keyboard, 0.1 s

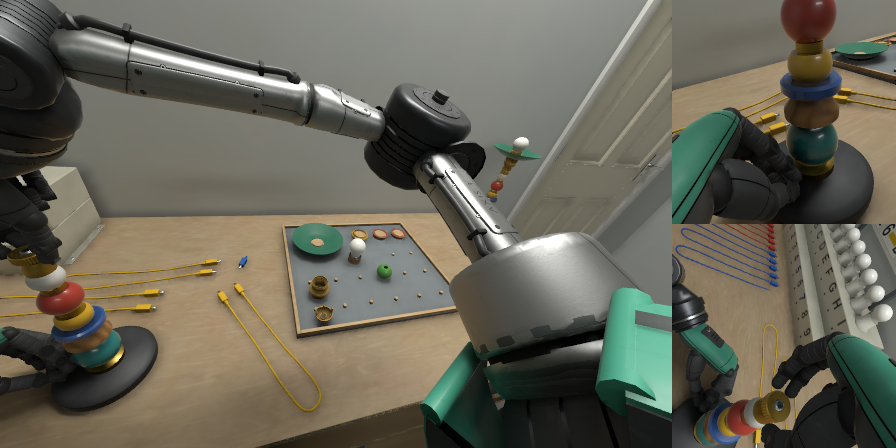R -310 218 203, 1 100 2, -98 1 20, 32, tips 14 23 124, 23 70 125, 6 70 125, -10 42 59, -22 40 53. L -350 435 175, 57 79 22, -1 28 -96, 0, tips 15 -42 124, 21 -51 126, 4 -52 125, -12 -49 120, -28 -53 109. Base. Head -41 24. Camera 476, 8 55 83, 99 -15 0

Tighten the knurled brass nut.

R> r1 q11 ring 0 -1 2 little 0 0 2
